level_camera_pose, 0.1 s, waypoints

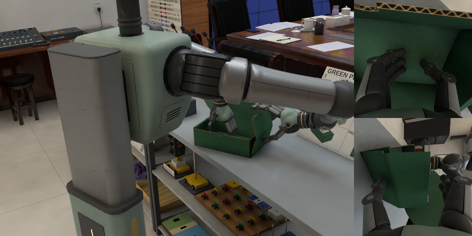R 273 612 1383, -81 23 53, -19 -97 12, 121, tips 0 -70 145, 23 69 147, 0 69 147, -23 68 147. L 135 718 1492, 1 100 -1, -83 2 55, 29, tips 0 24 143, 23 -25 146, 0 -23 146, -23 -22 146. Base. Camera 738, -3 38 92, 100 7 0
R568653596419523553481403512121t500500500i500500500m500500500r500500500 L534680623501600499417502555029t500500500i500500500m500500500r500500500 B500500500

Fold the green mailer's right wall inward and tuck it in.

R566653598417516554486401509118t500503500i500499501 L534682623501600499416501555035t500502501i500499501m500498501r500498501
